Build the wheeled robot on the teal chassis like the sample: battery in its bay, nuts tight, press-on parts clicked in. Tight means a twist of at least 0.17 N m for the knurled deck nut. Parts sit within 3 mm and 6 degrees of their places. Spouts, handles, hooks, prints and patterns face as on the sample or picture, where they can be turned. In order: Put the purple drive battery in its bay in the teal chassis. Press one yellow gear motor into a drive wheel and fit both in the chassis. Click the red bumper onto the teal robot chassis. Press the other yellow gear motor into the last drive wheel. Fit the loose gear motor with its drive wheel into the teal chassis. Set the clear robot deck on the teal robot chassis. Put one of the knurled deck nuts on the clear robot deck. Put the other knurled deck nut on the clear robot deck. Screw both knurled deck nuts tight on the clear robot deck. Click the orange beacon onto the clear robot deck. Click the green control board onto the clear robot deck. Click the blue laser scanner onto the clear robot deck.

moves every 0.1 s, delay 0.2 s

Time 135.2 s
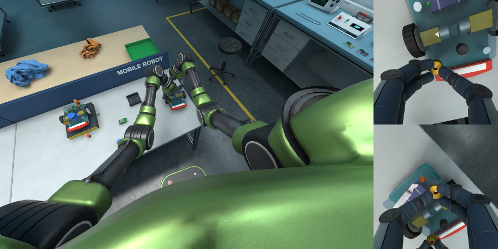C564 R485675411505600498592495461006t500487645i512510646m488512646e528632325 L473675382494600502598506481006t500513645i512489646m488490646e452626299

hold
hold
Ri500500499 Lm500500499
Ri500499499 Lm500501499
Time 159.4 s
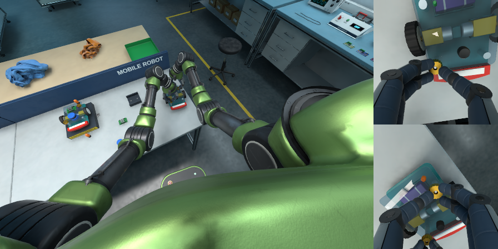C564 R485676412505600498594494467007t500488645i512513647m488512647e528632326 L474676382495600501599505488006t500513645i512490646m488490646e452625299

R500494498501457500500t500498501 L500494499500458499500
R501495496501435500500t500499500 L500496498500435500500i500501500m500500499
R501497496500425501500t500501500 L500497499500424500500i500501499
R500497497500421501500i500500501 L500498499501421499500
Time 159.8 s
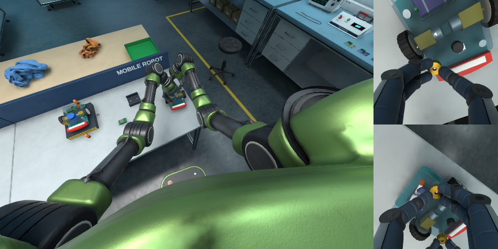C564 R485675410505600499597495477008t500486646i512511646m488512647e528629327 L474674382496600500600504498008t500513645i512487648m488488647e452629294

R500499498499423502500 L501500500501424499500
R500503498499444502500 L501504500502444499500
R499506497499471501500 L501507500502472499500
R499506498500511500500 L501507498501511499500
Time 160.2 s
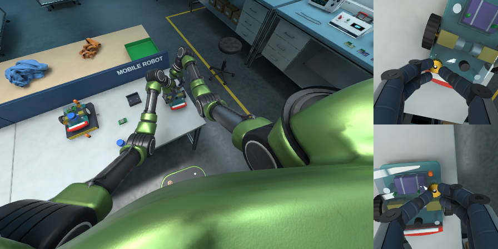C564 R486674411504600503582495557007t500487646i512511647m488512647e525617338 L474674382497600496568505573007t500513645i512489647m488488646e454636286

R498504498500544500500 L500504497500544500500
R498504499500567500500t500499500i500500499 L500504497500566500500
R498504500500577501500i500499499 L501503499500577499500m500499501
R498504501500581501500 L501503499500581499500
